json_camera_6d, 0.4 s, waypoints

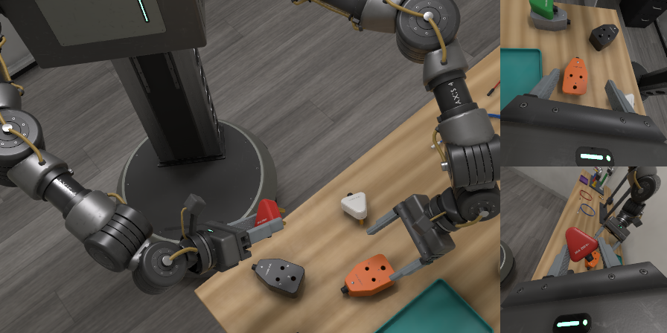R 27 98 1005, 81 -29 52, 55 6 -83, 51. L 255 162 1092, -61 56 56, -35 -82 45, 86. Camera 1154, -11 -49 -86
{"right": {"position": [0.027, 0.098, 1.005], "rotation": [-0.210, -0.955, -0.208, 0.553, 0.059, -0.831], "gripper": 0.051}, "left": {"position": [0.255, 0.162, 1.092], "rotation": [-0.714, -0.077, -0.696, -0.347, -0.825, 0.447], "gripper": 0.086}}

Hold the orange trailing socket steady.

{"right": {"position": [0.026, 0.098, 1.005], "rotation": [-0.211, -0.955, -0.207, 0.552, 0.059, -0.832], "gripper": 0.041}, "left": {"position": [0.277, 0.170, 1.107], "rotation": [-0.717, -0.060, -0.694, -0.411, -0.768, 0.491], "gripper": 0.086}}
